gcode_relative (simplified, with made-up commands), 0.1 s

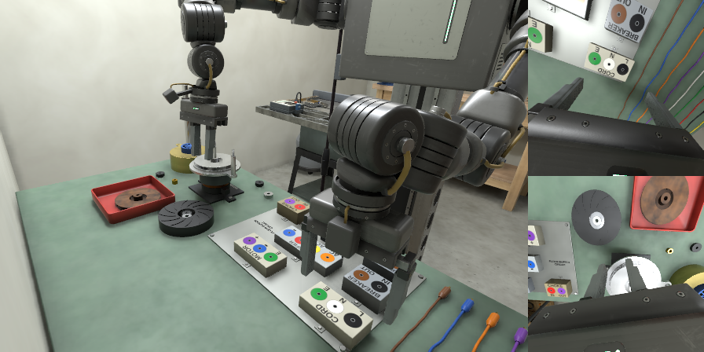R 517 -306 998, 11 2 -99, 14 -99 0, 34. L 640 153 959, 0 0 -100, 0 100 0, 110. Base. Camera 956 277 1253, -69 -60 -40, -67 74 3

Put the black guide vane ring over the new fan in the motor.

T1 G91 G1 X17.8 Y9.1 Z-14.9 A-0.2 B1.3 C0.0 S33.7
